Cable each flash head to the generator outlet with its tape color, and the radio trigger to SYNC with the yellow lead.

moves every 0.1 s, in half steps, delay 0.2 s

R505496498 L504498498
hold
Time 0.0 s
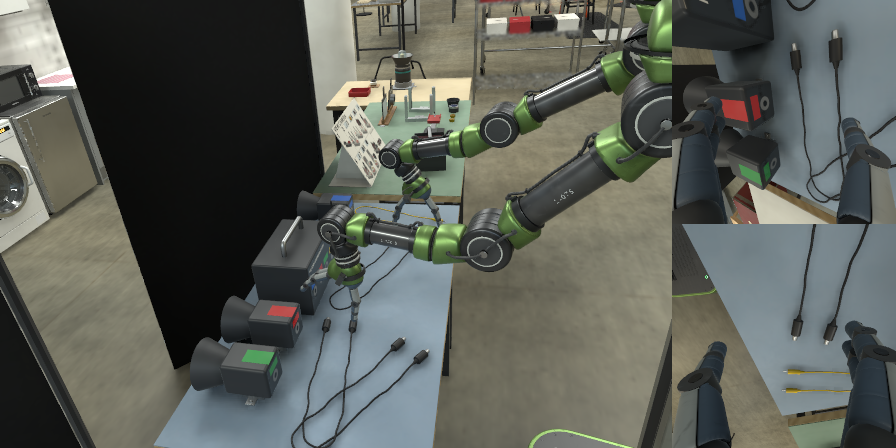C530 R547714617500600500409500542126t500425646i512574647m488574647e602628585 L479709515457588520580548463126t500575645i512426647m488426647e568646474

hold
L502498499
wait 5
R505496498499498503500 L504498498500502500500t500499500i500501500m500501500
R503494512498494510500 L505498498499514498500t500491500i500509500m500509500
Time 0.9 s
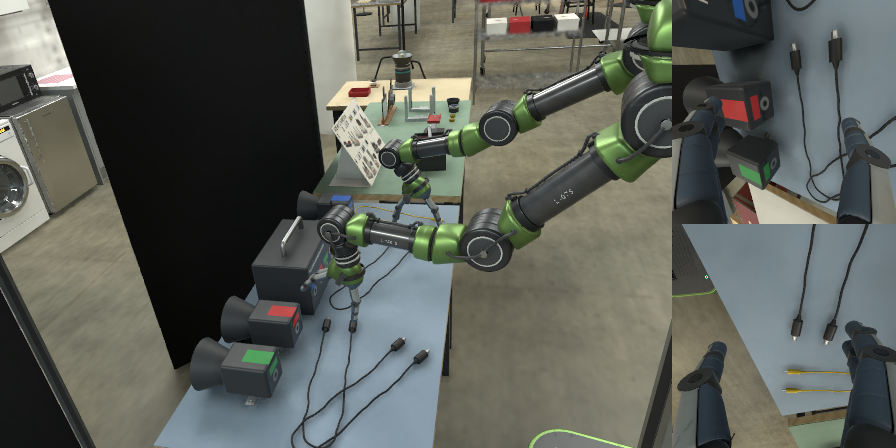C530 R546714617500600500409500542126t500425646i512574647m488574647e602626585 L479709515457588520580548463126t500575645i512426647m488426647e568646474

R500492530495486522500 L510496498497528497500t500488500i500512500m500512500
R500486555491476535500 L519494498494546496500t500489500i500511500m500511500
R504480573492468545500 L531494501491560495500t500489500i500511500m500511500
R520466588493458553500 L546492506489574496500t500489500i500511500m500511500
R540454594498448558500 L560492506487582495500t500489500i500511500m500511500
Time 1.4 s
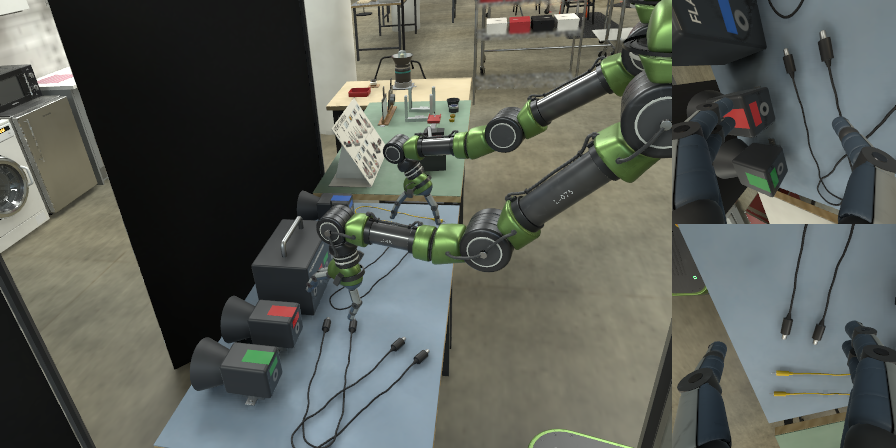C530 R545713623488599496407490534126t500425646i512574647m488574647e606632586 L480709515462589525573546449107t500563646i512438647m488438647e567646474

R568438592504440557500 L569490507486586498500t500489500i500511500m500511500
R594426583509434555500 L576490508484586498500t500489498i500511497m500511497
R617420566517432547500 L582490507485588500500t500489494i500511493m500511493
R634418550522432539500 L585490508484588503500t500488488i500512487m500512487
R645422531526434530500 L587488509485590505500t500488485i500512486m500512486
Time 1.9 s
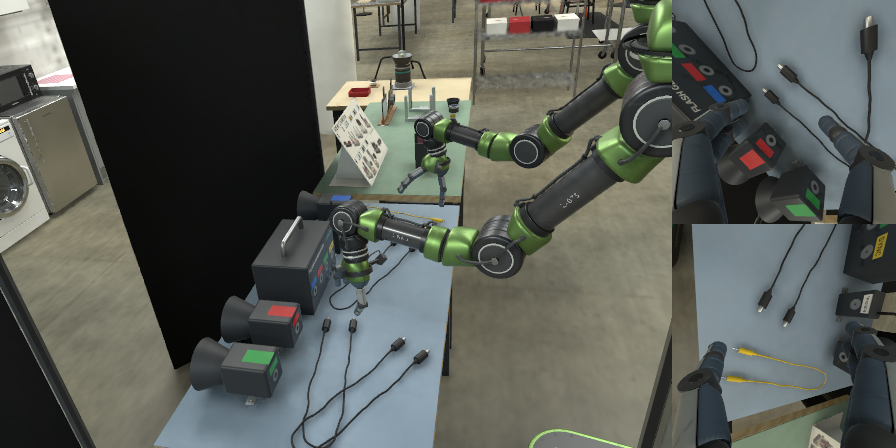C530 R555702641454587484412453498126t500425646i512574647m488574647e626647589 L493707517482593533532538413073t500546645i512456645m488456645e574651473

R650424516530438522500 L590488510485590507500t500489489i500511490m500511490
R654428501531440515500 L593488511486590508500t500489494i500510495m500510495
R655432488533444509500 L593490511489590509500t500498499i500501499m500501499
R654436477532448503500 L594490508489590509500t500488494i500509497m500509497
R654438468532450499500 L594490508490592511500t500497498i500502499m500502499
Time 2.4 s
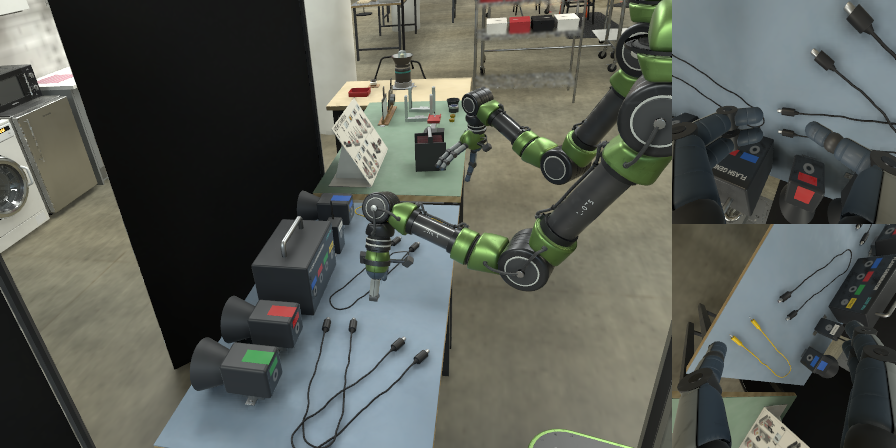C530 R585686647447582477434443452126t500425646i512574647m488574647e646659584 L512705520498596529471528408039t500529630i512473631m488473631e587659472

R653440460532452494500 L594488508492592512500t500489495i500509497m500509497
R650442453533454490500 L592488509493592514500t500503502i500499501m500499501
R637446449531460486500 L590490510496592515500t500496500i500504500m500504500
R620452451527464486500 L587490509498592516500t500505503i500497502m500497502
R597462457520472487500 L582492507502592514500t500503502
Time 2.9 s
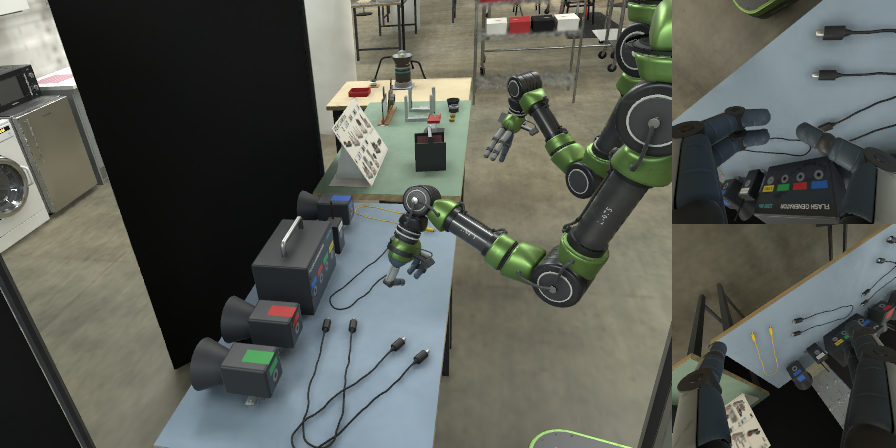C530 R617674641456588480455459420126t500425646i512574647m488574647e660666573 L531703522507598521419518444026t500522627i512478629m488478629e603666466

R574470465517478488500 L573492507505592515500
R546482475 L562492505506586513500
L548494505506576513500
L532494503505562511500
L518496501505548506500
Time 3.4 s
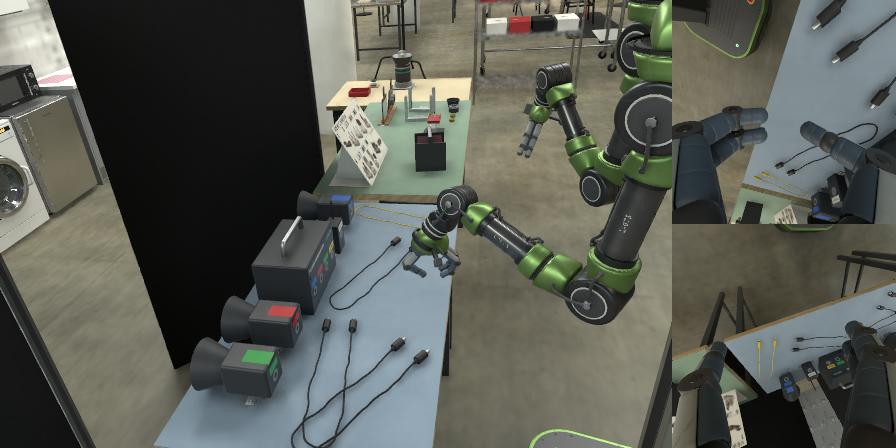C530 R634667633466593486467474409126t500425646i512574647m488574647e666669565 L546701524509598517400508505032t500525629i512476630m488476630e616670456

L508498499504530505500
hold
hold
hold
hold
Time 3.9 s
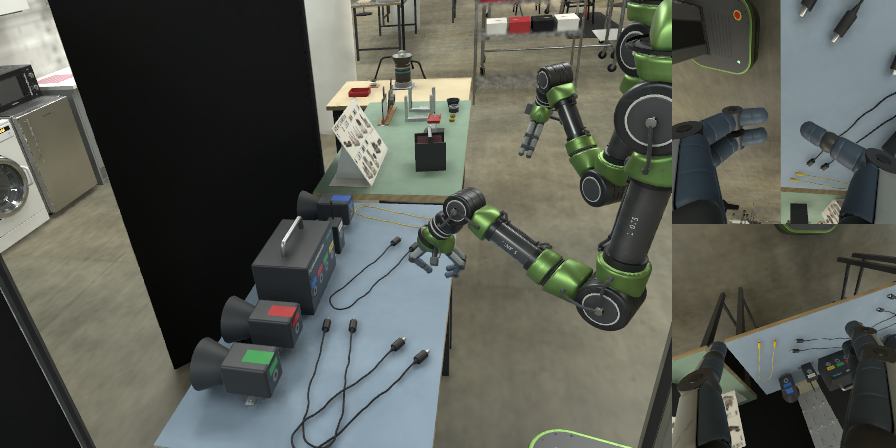C530 R634667633467593486467474409126t500425646i512574647m488574647e666669564 L549701525509598517405503531032t500525629i512476630m488476630e620671452

hold
hold
R501496497 L503498497
R503496497
L505498496
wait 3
